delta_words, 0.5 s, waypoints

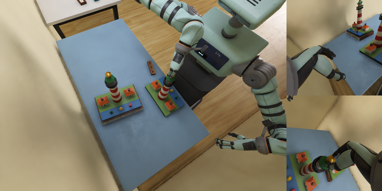R 163 519 333, -1 100 0, -53 0 -85, 13, tips 14 21 105, 13 56 106, 5 37 63. L 399 598 52, -17 90 40, 92 0 40, 59, tips 12 -4 104, 18 -76 105, 4 -75 105. Base. Camera 819, 4 92 39, 100 -5 0

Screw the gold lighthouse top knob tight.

R right 1 down 1 near 1 cw 37 close 13t499510497i501491497m500500496 L right 1 down 1 near 1 open 1t500500500i500500500m500500500 B500500500
